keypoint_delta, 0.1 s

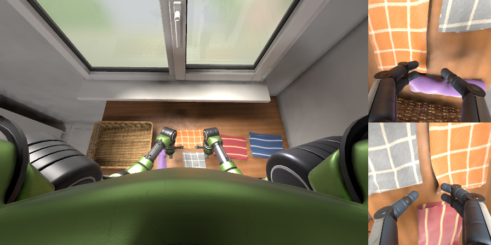R 156 996 178, 0 99 11, 0 -11 99, 44, tips 0 -31 145, 12 30 146, -12 30 146. L -89 995 177, 0 99 10, -1 10 -99, 44, tips 0 31 145, 12 -30 146, -12 -30 146. Base. Head 0 69. Camera 1054, 0 93 36, 100 0 0

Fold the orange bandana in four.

R500494498500502499500499508t500500500i500501500m500500500 L500495499501502499501499508t500500500i500499500m500499500 B500500500
